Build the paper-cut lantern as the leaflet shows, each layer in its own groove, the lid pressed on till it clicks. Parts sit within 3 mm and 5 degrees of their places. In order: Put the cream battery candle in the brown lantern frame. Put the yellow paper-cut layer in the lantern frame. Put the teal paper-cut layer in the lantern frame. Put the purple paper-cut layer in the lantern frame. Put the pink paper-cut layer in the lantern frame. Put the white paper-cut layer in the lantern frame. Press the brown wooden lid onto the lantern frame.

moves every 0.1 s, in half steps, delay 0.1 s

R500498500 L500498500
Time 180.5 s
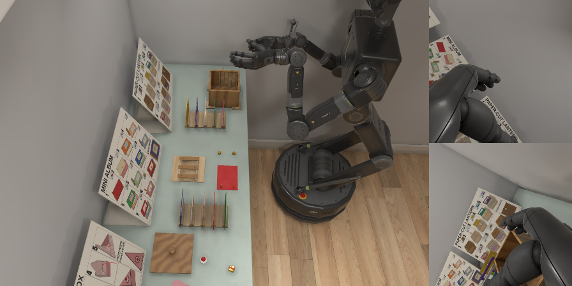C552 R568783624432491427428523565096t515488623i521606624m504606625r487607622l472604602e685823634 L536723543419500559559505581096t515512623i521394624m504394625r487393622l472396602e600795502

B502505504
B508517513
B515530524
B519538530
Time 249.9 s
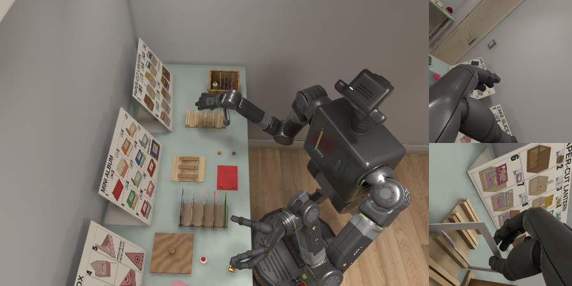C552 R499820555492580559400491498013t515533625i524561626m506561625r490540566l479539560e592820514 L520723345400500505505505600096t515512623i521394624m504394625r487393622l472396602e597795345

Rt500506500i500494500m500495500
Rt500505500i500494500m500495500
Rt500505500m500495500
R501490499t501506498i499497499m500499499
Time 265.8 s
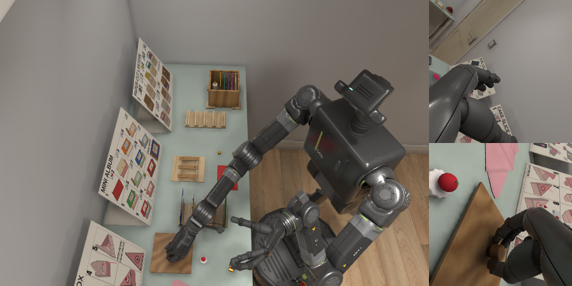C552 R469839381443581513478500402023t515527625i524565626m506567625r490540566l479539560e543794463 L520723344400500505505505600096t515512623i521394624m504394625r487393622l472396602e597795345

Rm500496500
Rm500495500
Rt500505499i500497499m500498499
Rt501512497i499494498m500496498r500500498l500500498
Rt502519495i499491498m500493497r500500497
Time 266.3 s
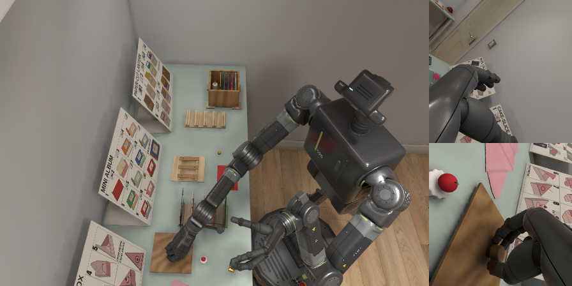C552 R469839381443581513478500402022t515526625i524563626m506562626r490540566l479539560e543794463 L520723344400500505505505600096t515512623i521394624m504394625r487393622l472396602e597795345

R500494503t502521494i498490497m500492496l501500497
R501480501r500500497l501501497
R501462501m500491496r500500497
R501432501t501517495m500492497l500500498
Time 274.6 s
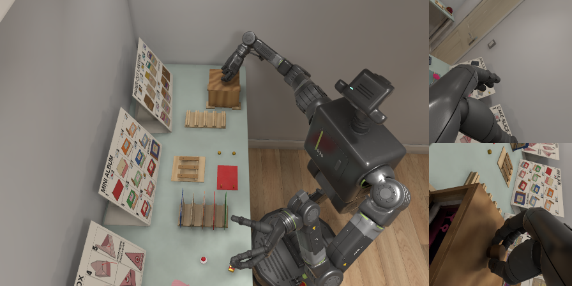C552 R524811598445583512476498403017t514529624i523561625m505561625r490543556l478542551e605779563 L520723345400500505505505600096t515512623i521394624m504394625r487393622l472396602e597795345

hold
hold
R499496499501500499500
R499492499
R499492499t503531488i498483494
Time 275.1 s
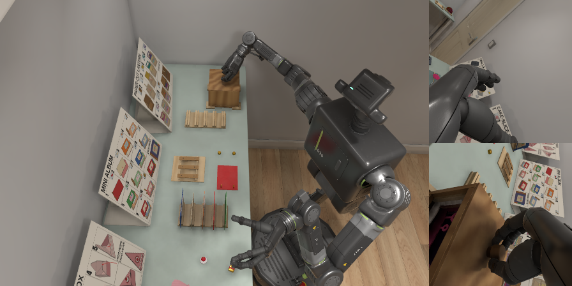C552 R524811598445582512476499403017t514529624i523562625m505561625r490543556l478542551e606779563 L521723345400500505505505600096t515512623i521394624m504394625r487393622l472396602e597795345

hold
hold
Rt501516495i498491497m500492497
Rt499500500i499500500m499500500
Rt499499500i499501500m500501500
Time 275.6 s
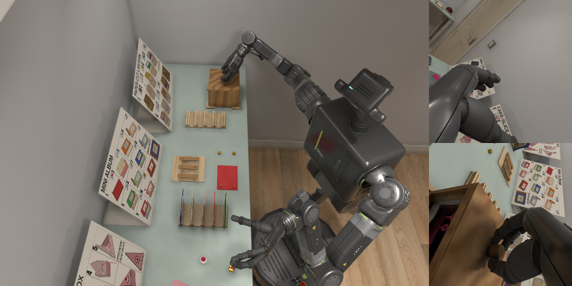C552 R524810598445583513476499403018t515529624i525562625m505561625r490543556l478542551e606779563 L521723345400500505505505600096t515512623i521394624m504394625r487393622l472396602e597795345

Rt499499500i499502500m500502500
Rt500499499m500502499
Rt500498500i500502500m500502500
Rt500492500i500508500m500509500r500499504l501499503
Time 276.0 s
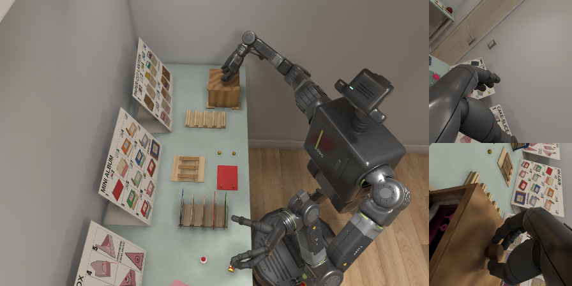C552 R524810598445583513476499403023t515526624i524565626m505564625r490543556l478542551e606779563 L521723345400500505505505600096t515512623i521394624m504394625r487393622l472396602e597795345

Rt500491500i500510500m501511500l500499503
Rt500494500r500498507l501498506
Rl500499503
Rr500501503l500500503
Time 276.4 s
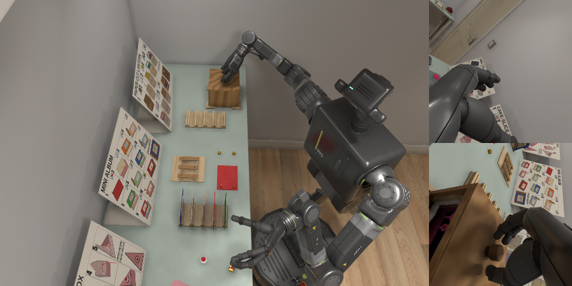C552 R524810598445583513476499403041t514518624i524574626m506574625r490541562l478540555e606779563 L521723345400500505505505600096t515512623i521394624m504394625r487393622l472396602e597795345

Ri500501500r500500502l500500502
R500490497r500500502
R500478497r500499502
R500456494l501500501
R504432490
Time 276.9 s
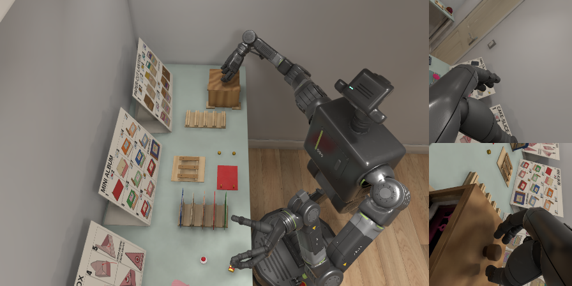C552 R524808598445583513476499403042t514518624i524575626m506575625r490541565l478540558e606778564 L521723345400500505505505600096t515512623i521394624m504394625r487393622l472396602e597795345

R515416478r500500501
R526414461l500499501
R535422450e537496498
R538428444e538496497
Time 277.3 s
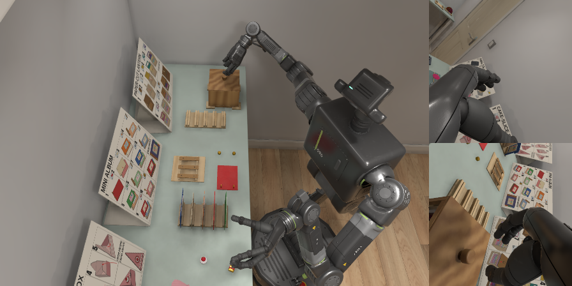C552 R526795595445583513476500403042t514518624i524575626m506575625r490540566l479540559e609776564 L521723345400500505505505600096t515512623i521394624m504394625r487393622l472396602e597795345

R532442453
R522458465
R510478479
R502490490
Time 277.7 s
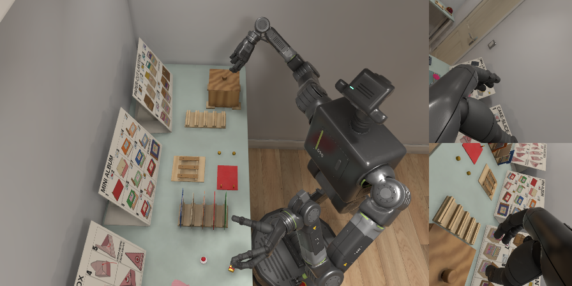C552 R534781585445583513476500403042t514518624i524575626m506575625r490540566l478539560e615776563 L521723345400500505504505600096t515512623i521394624m504394625r487393622l472396602e597795345

hold
hold
hold
hold
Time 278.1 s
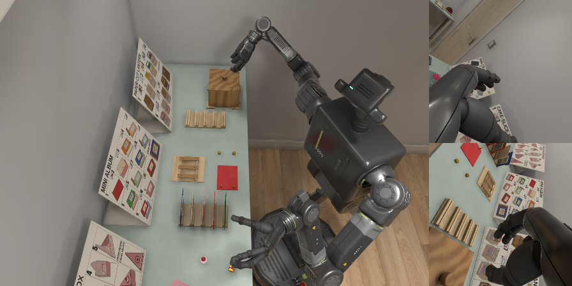C552 R534780584445583513476499403042t514518624i524575626m506575625r490540566l478539560e616776563 L521723345400500505505505600096t515512623i521394624m504394625r487393622l472396602e597795345

hold
R499498496
R497498491
hold
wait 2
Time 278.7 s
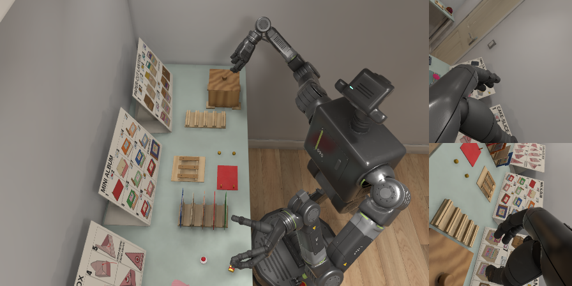C552 R534780583445583513476499403042t514518624i524575626m506575625r490540566l478539560e616776563 L521723345400500505505505600096t515512623i521394624m504394625r487393622l472396602e597795345

hold
hold
hold
hold
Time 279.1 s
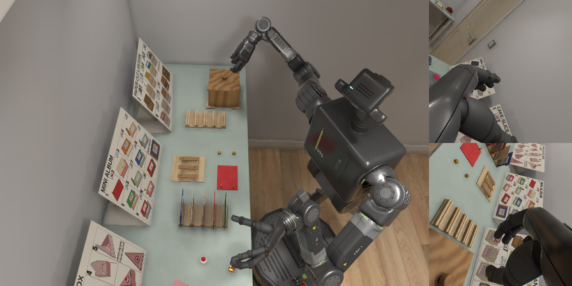C552 R534780583445583513476499403042t514518624i524575626m506575625r490540566l478539560e616776563 L521723345400500505505505600096t515512623i521394624m504394625r487393622l472396602e597795345

hold
hold
hold
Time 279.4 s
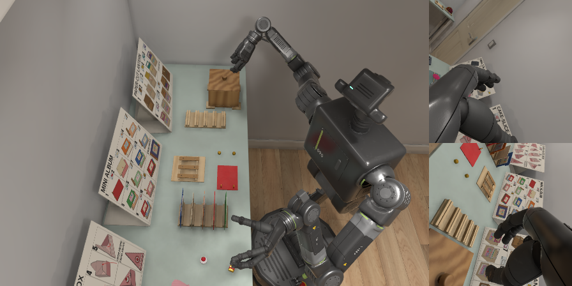C552 R534780583445583513476499403042t514518624i524575626m506575625r490540566l478539560e616776563 L521723345400500505505505600096t515512623i521394624m504394625r487393622l472396602e597795345

hold
hold
hold
hold
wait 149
done
